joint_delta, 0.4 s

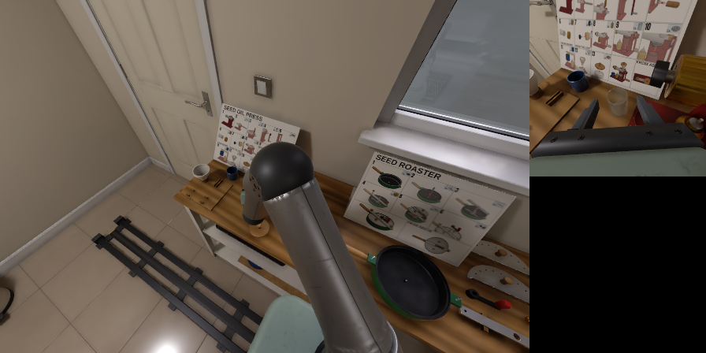R joints -61 48 -2 115 -144 45 -10, 441 476 912, 76 42 -50, 49 -87 0, 69. Torso joints 580. Base. Head 29 49. Camera 0 188 1588, 57 32 -75, 49 -87 0

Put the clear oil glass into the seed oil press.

R520561501436475495506500 B500500500
